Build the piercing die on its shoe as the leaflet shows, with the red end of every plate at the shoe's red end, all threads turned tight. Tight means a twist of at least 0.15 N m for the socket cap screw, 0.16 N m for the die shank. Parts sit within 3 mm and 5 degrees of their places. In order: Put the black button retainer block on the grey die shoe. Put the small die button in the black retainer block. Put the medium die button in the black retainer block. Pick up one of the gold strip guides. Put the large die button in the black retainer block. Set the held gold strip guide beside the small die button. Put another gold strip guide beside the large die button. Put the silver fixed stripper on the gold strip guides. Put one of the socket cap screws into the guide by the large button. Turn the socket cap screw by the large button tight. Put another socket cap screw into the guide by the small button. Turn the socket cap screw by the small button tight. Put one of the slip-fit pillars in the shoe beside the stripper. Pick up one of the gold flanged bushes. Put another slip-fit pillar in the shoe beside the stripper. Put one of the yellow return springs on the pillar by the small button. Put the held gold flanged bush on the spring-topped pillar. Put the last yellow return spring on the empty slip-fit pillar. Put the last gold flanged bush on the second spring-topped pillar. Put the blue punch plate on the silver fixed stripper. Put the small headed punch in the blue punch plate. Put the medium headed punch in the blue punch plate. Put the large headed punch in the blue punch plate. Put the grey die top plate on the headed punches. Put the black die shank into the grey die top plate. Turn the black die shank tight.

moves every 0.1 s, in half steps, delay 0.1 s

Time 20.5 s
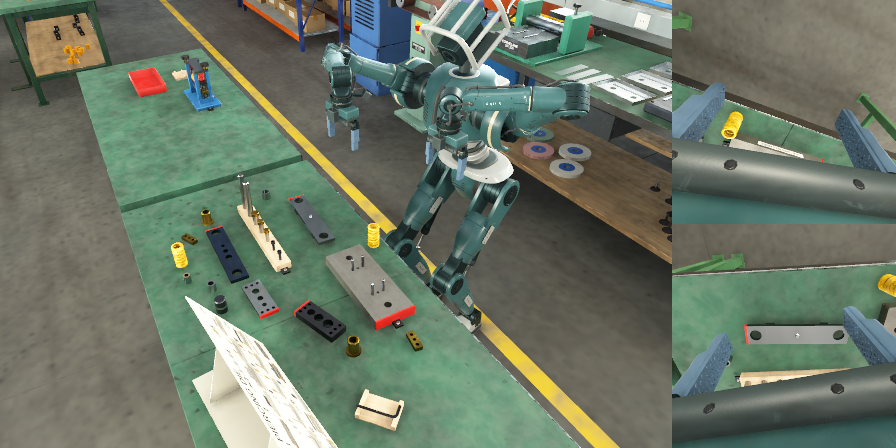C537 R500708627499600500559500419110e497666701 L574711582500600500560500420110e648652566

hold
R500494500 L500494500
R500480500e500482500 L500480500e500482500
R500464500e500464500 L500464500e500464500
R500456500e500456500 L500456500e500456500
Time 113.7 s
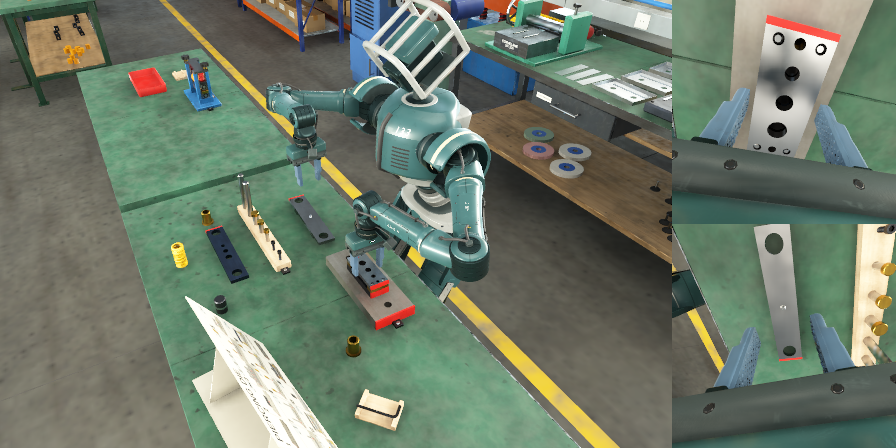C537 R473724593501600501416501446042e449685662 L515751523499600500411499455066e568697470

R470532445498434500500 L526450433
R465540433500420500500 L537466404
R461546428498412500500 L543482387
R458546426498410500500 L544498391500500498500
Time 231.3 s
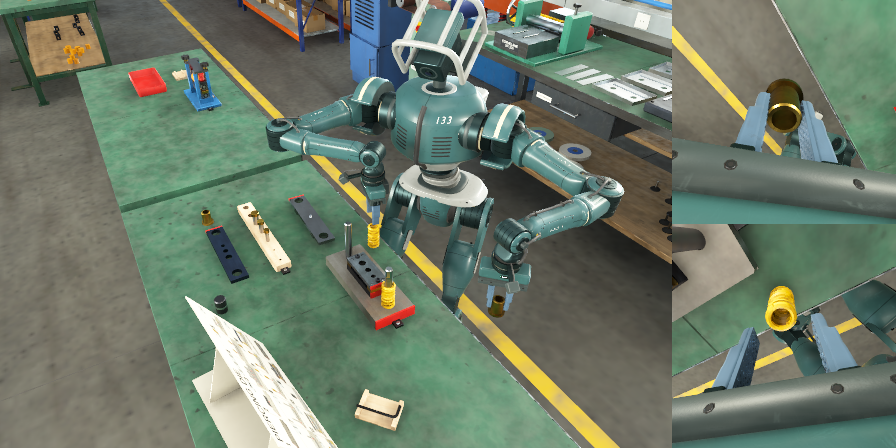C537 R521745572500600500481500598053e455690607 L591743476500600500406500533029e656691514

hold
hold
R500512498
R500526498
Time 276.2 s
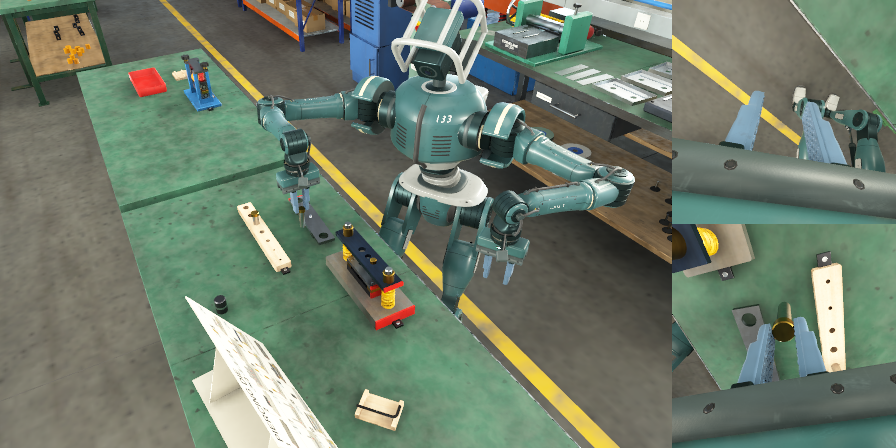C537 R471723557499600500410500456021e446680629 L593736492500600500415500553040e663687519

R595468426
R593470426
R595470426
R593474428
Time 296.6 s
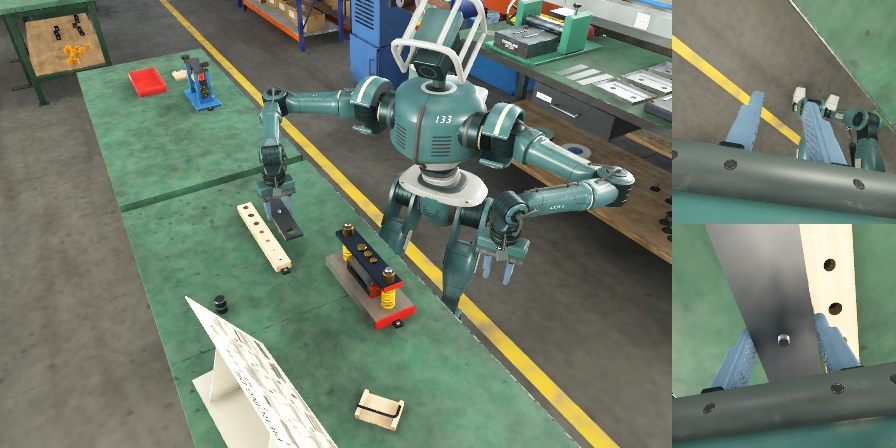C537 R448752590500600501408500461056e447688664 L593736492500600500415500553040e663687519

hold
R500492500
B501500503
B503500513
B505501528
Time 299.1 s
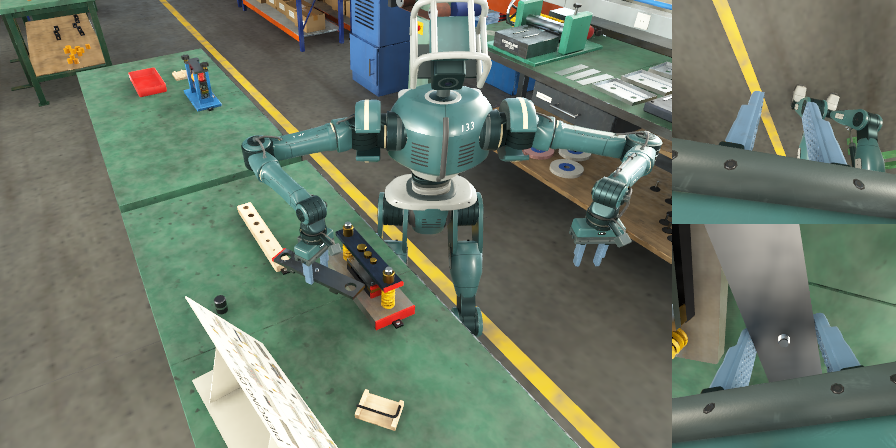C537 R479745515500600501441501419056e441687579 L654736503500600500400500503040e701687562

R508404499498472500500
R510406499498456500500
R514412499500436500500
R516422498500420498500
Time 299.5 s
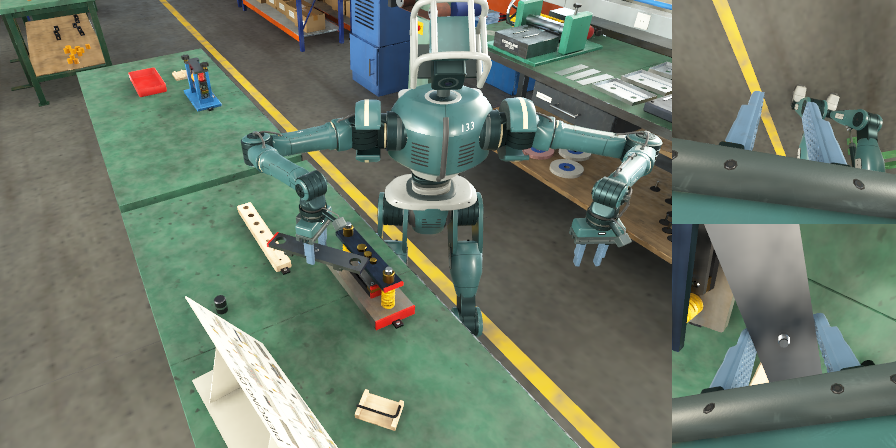C537 R481726515499600501466500406056e442683576 L654736503500600500400500503040e701687562

R518438500500410498500e506482483
R518454500500410500500e506484483
R518466500498408500500e505490487
R518474498498408500500e505494487
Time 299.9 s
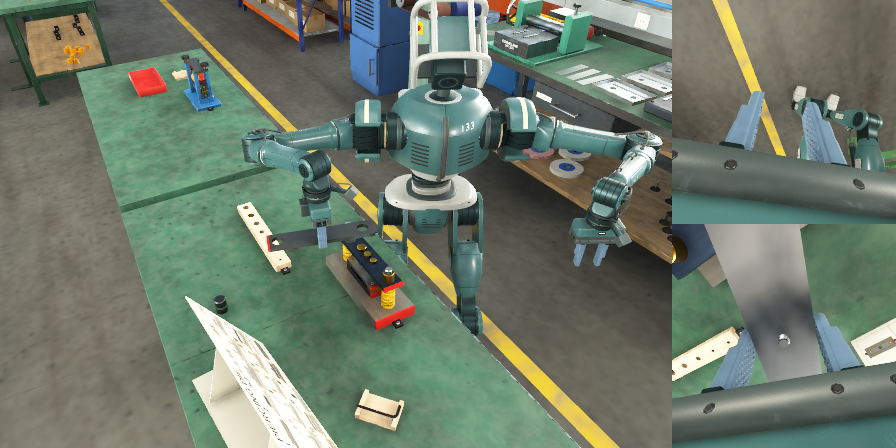C537 R485715515500600501534501406056e443680573 L654736503500600500400500503040e701687562

R518480500500408500500e505494487
R518486500500408500500
R518490498500408500500
R518494498500408500500
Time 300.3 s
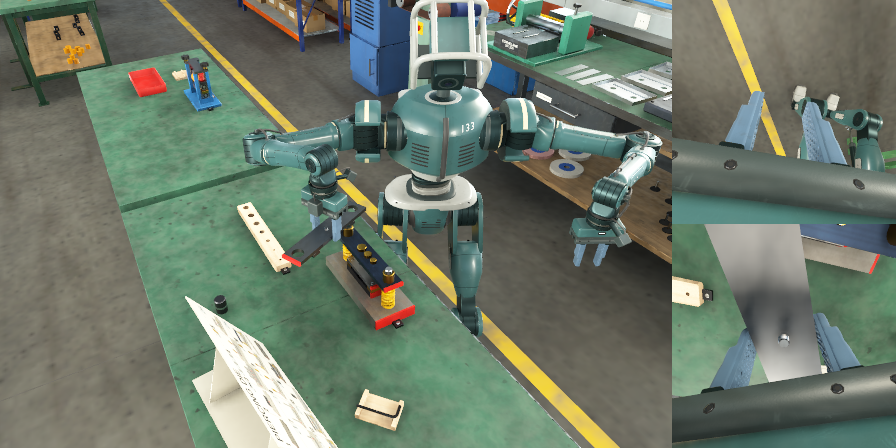C537 R488713514500600500588500452056e444680570 L654736503500600500400500503040e701688562

R518504500500410500500
R518514500500412500500
R516534500500422500500e500508498
R512550501500438498500e498512502
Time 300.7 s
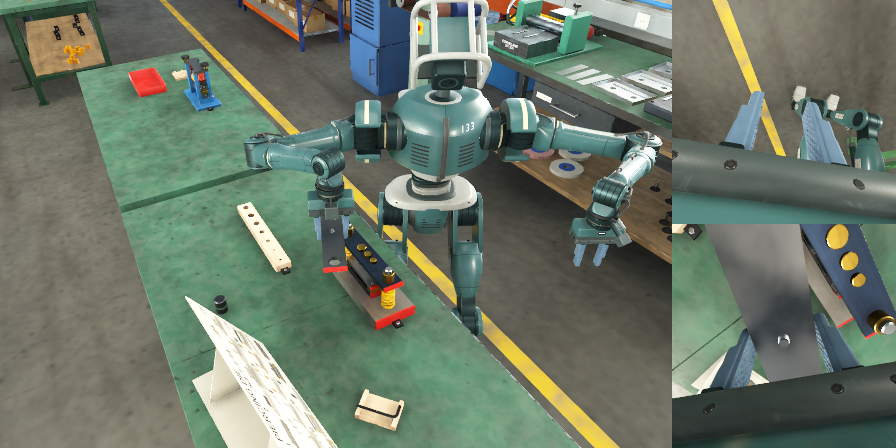C537 R492716514499600500599501513056e445682568 L654736503500600500400500503040e701688562

R506550501500464500500e496518504
R502540502500486500500e498512504
R502518502e498504504
Re500500502
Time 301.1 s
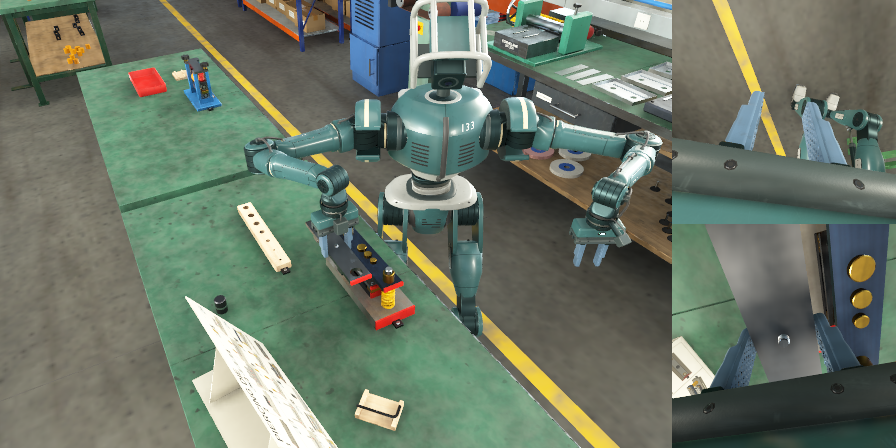C537 R493729514500600500590500543056e444685569 L654736503500600500400500503040e701687562

hold
hold
hold
R502492502500498500500
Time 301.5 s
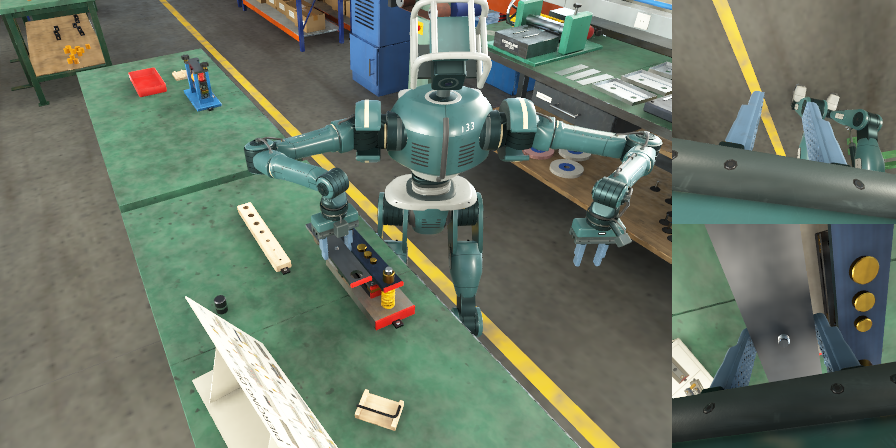C537 R493729514500600500590500543056e444685569 L654736503500600500400500503040e701687562

R513492507500498498500
R530494515504500496500
R551494525505498491500
R572494533507498485500
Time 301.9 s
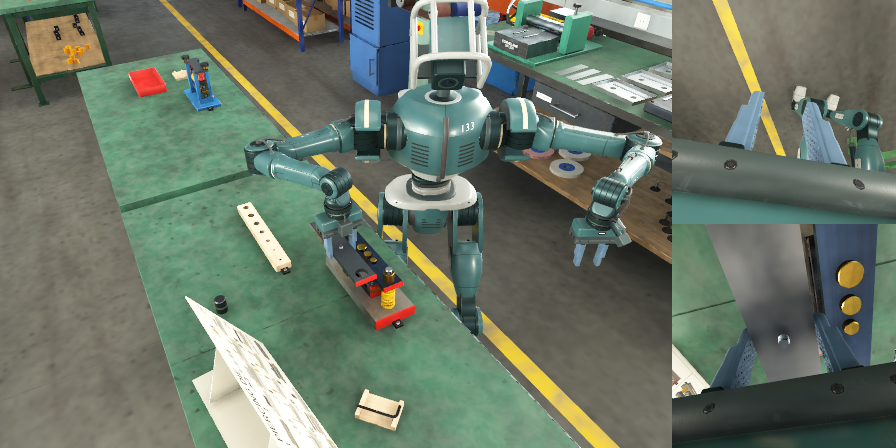C537 R498729516503600502590497544056e445685569 L654736503500600500400500503040e701687562

R576494537506498483500
R561498530507498487500
R540506520505498491500
R517516508e500500498
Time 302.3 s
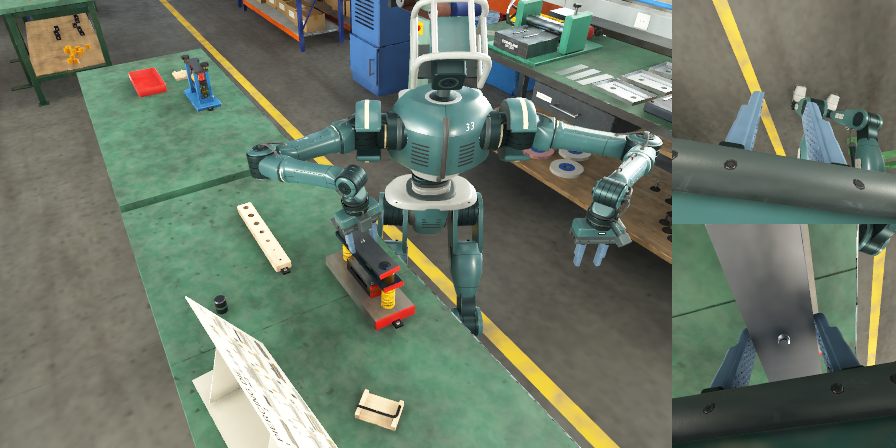C537 R512731523513599507588486545056e446687565 L654736503500600500400500503040e701687562

R502518502
R498506500
R500498500
hold
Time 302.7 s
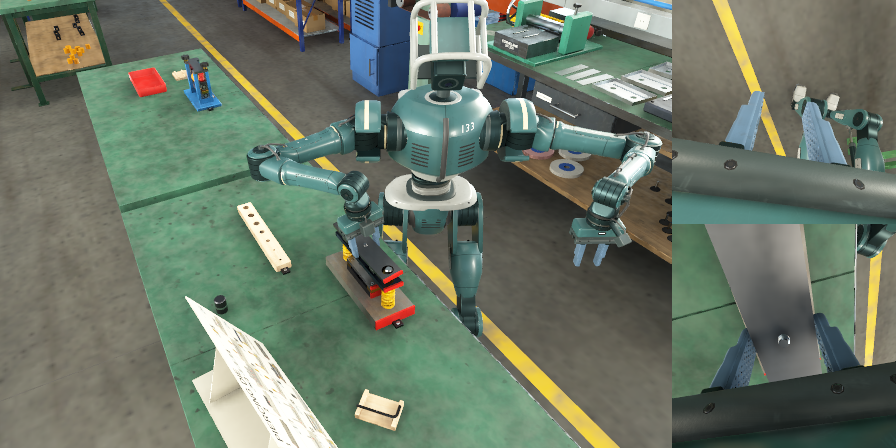C537 R513735523514599507588485545056e446688565 L654736503500600500400500503040e701688562

R500496502
hold
R502496502
hold
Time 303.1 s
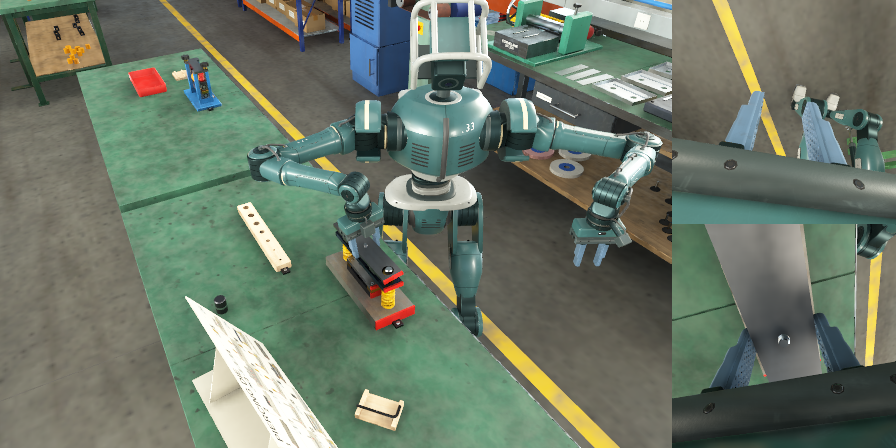C537 R514735524513599508588485545056e447688564 L654736503500600500400500503040e701688562

R504496504
R504496504
R506496503498500502500
R504496504494500505500
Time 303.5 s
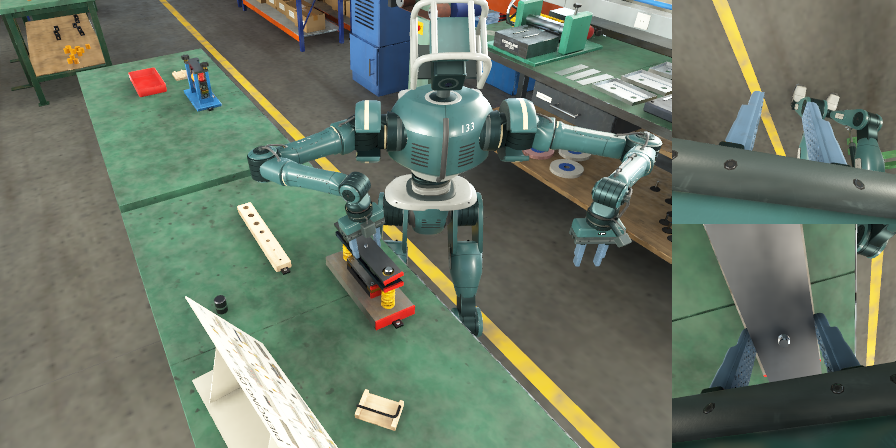C537 R514735524513599507588485544056e447688564 L654736503500600500400500503040e701688562

R504494504493498509500
R502492504493498515500
R502492502493498515500
R500492502495498511500
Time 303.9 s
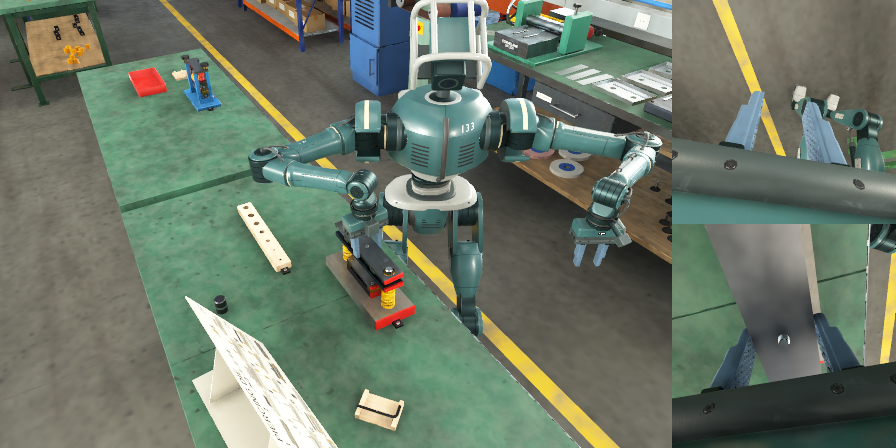C537 R514736524504600502590496544056e448688562 L654736503500600500400500503040e701688562

R500494502497498506500
R498500502
R498504502
R498506502
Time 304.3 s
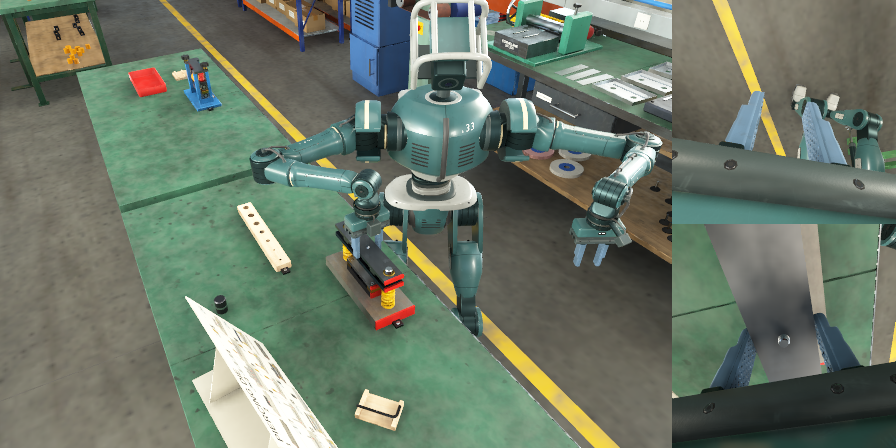C537 R514737524500600500589500545056e449688560 L654736503500600500400500503040e701688562

R498502502
hold
hold
R500492500500500500500
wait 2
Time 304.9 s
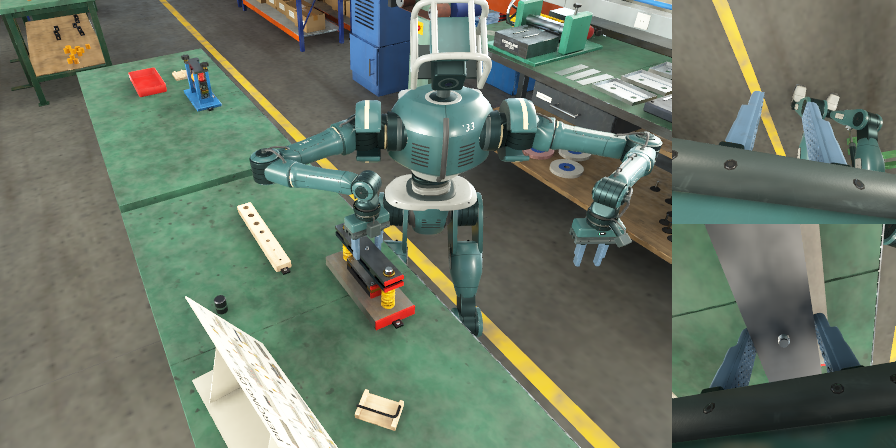C537 R514738524500600499589501545056e449688561 L654736503500600500400500503040e701688562

hold
R500500500500500500510
hold
hold
hold
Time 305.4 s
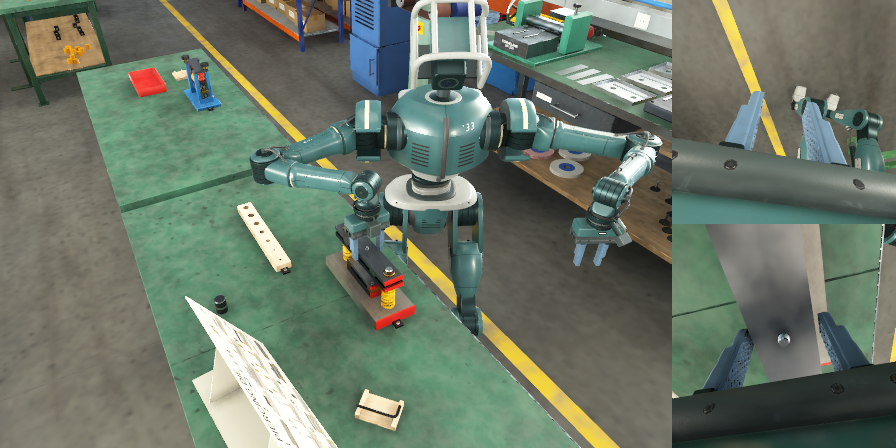C537 R514738524500600498589501545066e449688561 L654736503500600500400500503040e701688562

R500494502
R498476504502498500500
R492456503502502500482
R478440498502510500500
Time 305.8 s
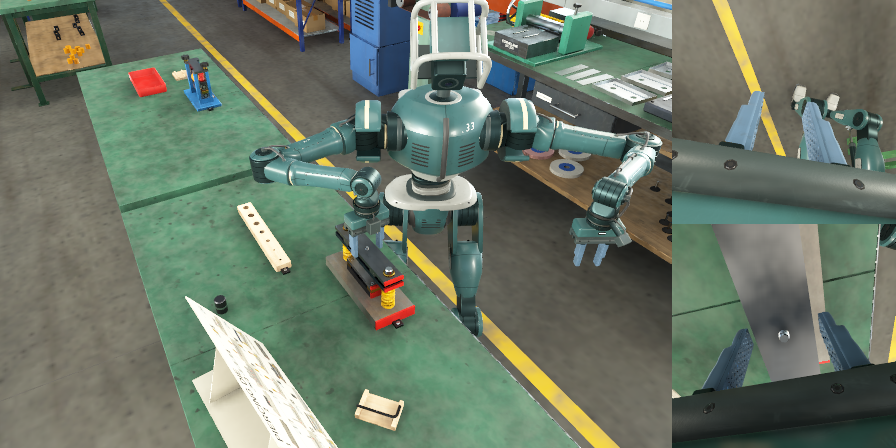C537 R514734524500600499589500545065e449687561 L654736503500600500400500503040e701688562

R455444492500520502500
R420470484500534502500
R394498480500546500500
R381520480500552500500
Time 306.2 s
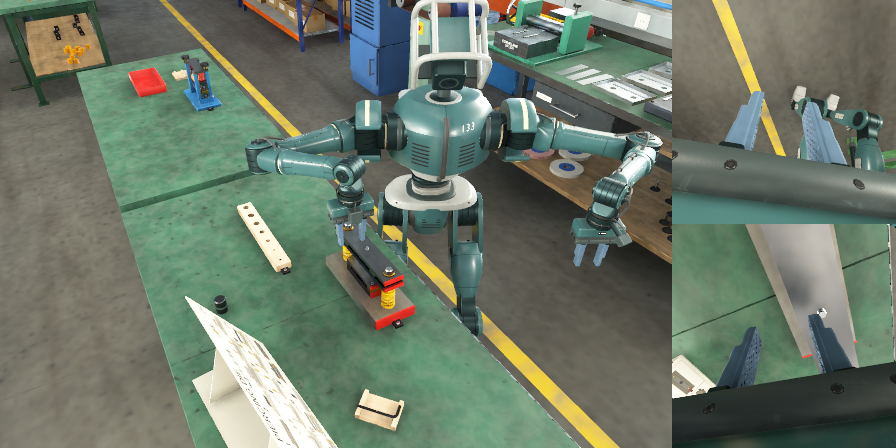C537 R500725522500600500597501526048e445684567 L654736503500600500400500503040e701688562

R377534478500556500500
R377540476500556500500
R375540476500554500500
R377540478500554502500
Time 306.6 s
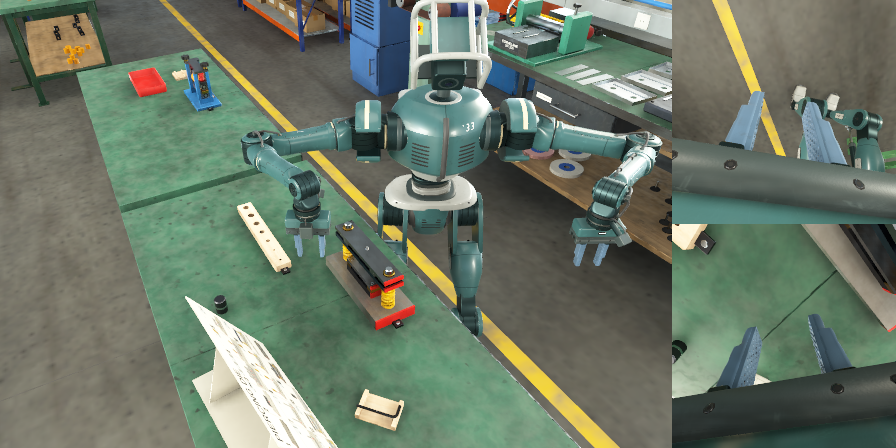C537 R473733517500600500599500484048e440686582 L654736503500600500400500503040e701688562

R377540478500556502500
R379540476498554502500
R379540476498554500500e500502496
R377542476500554500500e502500484
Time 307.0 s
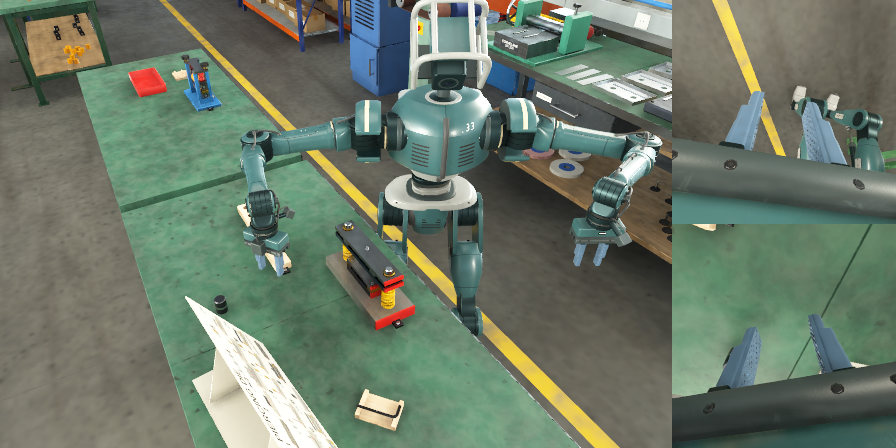C537 R446742512500600500584500445048e439688587 L654736503500600500400500503040e701688562

R381540474500552502500
R387536475498550502500
R404532479498544502500
R430524485498532502500
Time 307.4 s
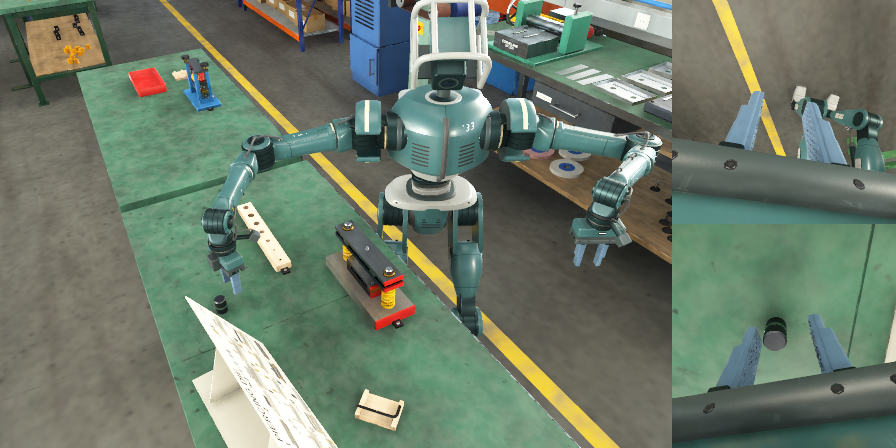C537 R417751508500600500553500415048e441689578 L654736503500600500400500503040e701688562

R459516488500520502500
R483506492
hold
hold
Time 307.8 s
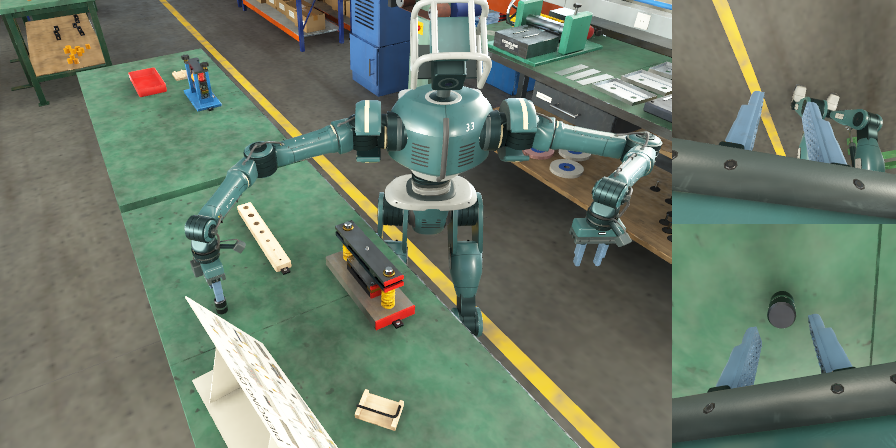C537 R412753506500600501545501411048e443691574 L654736503500600500400500503040e701688562

hold
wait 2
R500500498
hold
R500500498
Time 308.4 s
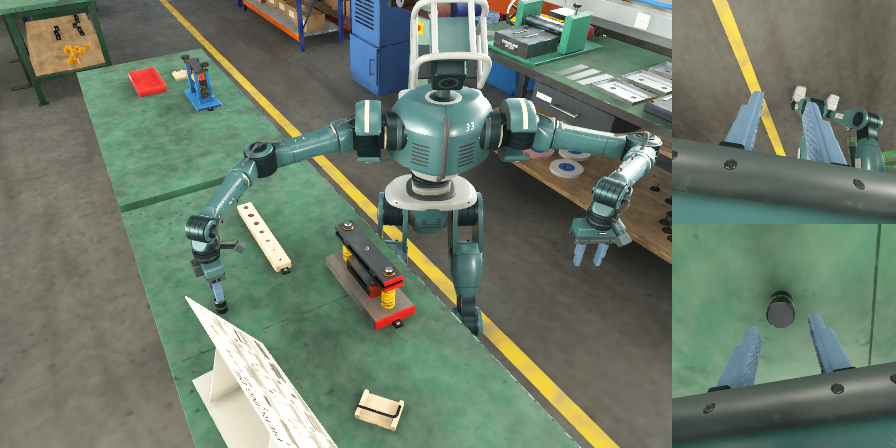C537 R412753506499600500545501411048e443691574 L654736503500600500400500503040e701688562

hold
hold
R500516504
R501534508
R501542506498500498500
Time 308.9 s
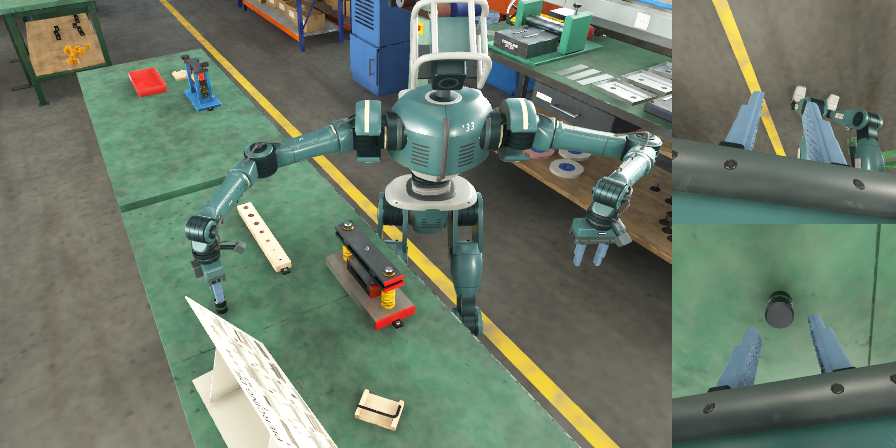C537 R412754506499600500545501411048e443691574 L654736503500600500400500503040e701688562

R502542504
R500540502
R500534500500500500460
R500520500500500500460
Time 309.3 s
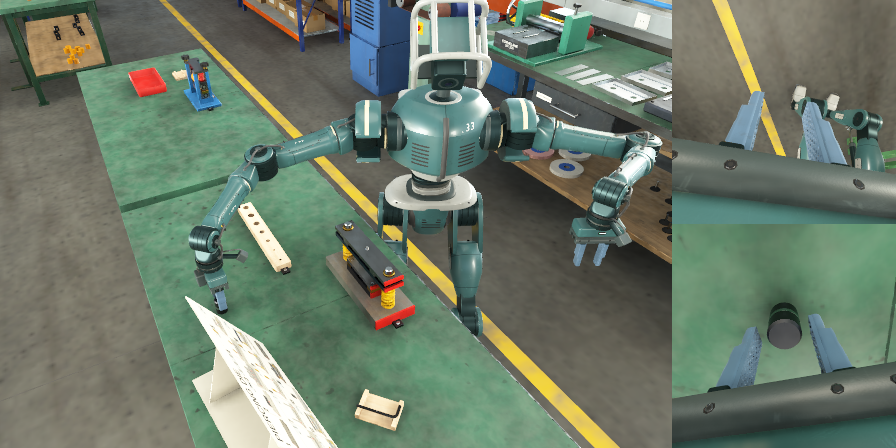C537 R412763507500600499545499411048e443694574 L654736503500600500400500503040e701688562

R500504500500500500460
R500498500500500500462
hold
hold
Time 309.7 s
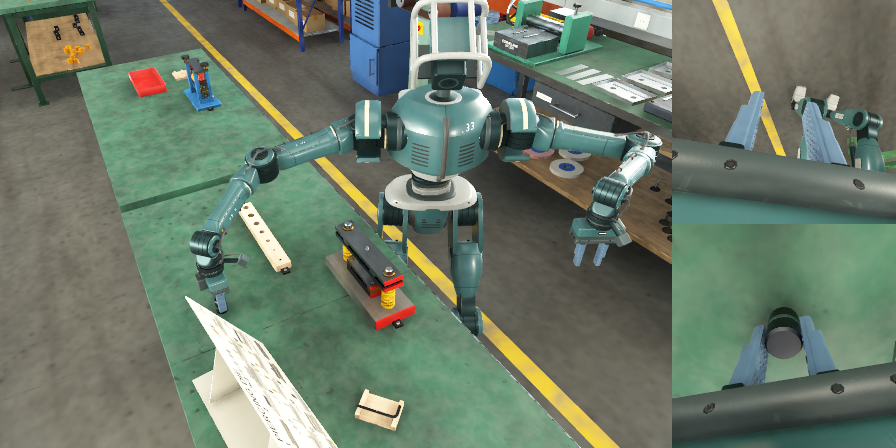C537 R412766507500600500545499411031e443695574 L654736503500600500400500503040e701688562

R500496500
R500478500
R504456500
R520432502500498500500
R539418504500494500500
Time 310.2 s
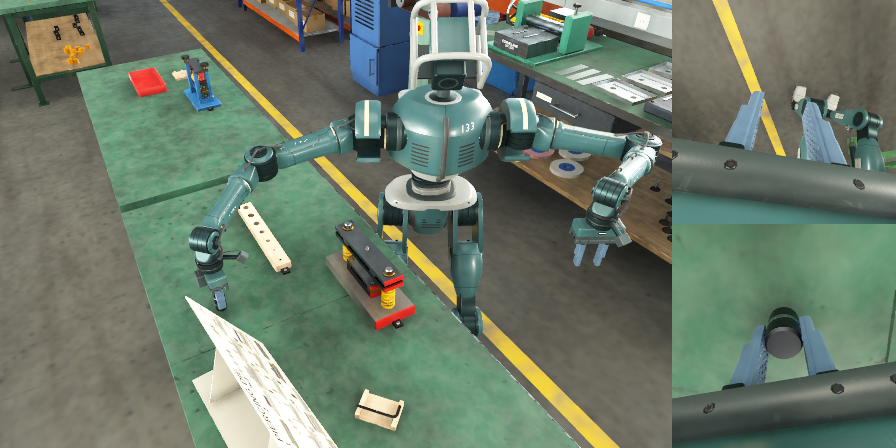C537 R412761507500600499545499411031e442693575 L654736503500600500400500503040e701688562

R559422508500490500500
R579434510500488500500
R598444512502486500500
R612450513502484500500
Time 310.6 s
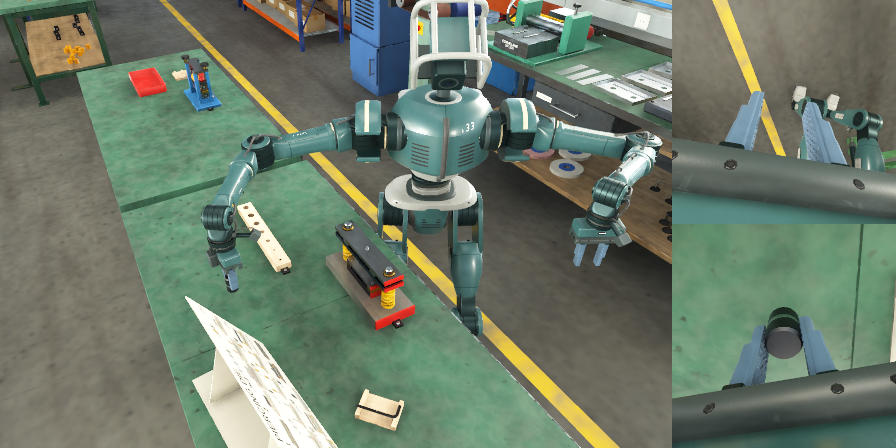C537 R425745509500600499551499414031e440688583 L654736503500600500400500503040e701688562

R618460512500482498500
R620466514500482498500
R624470514502482498500e501492490
R624472514502482498500e502492480
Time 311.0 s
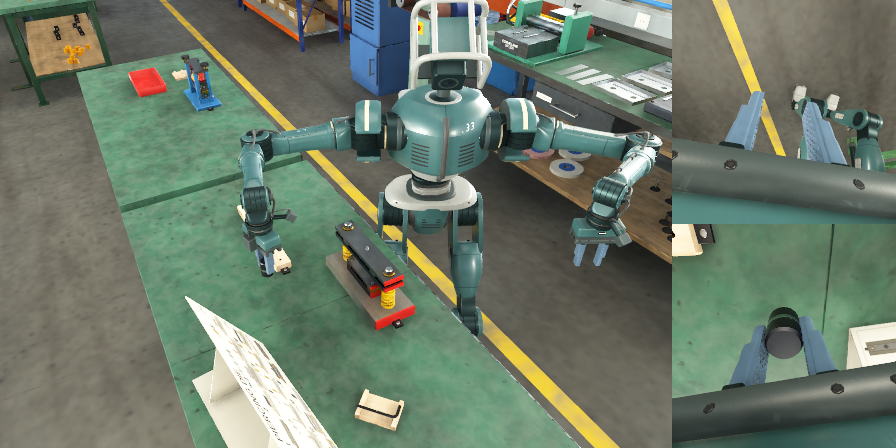C537 R450736512499600499562500421031e439687586 L654736503500600500400500503040e701688562

R624474514502482500500e505496469
R624476514500480500500e510498455
R624476514500480498500e517496448
R624476514502482498500e524490437
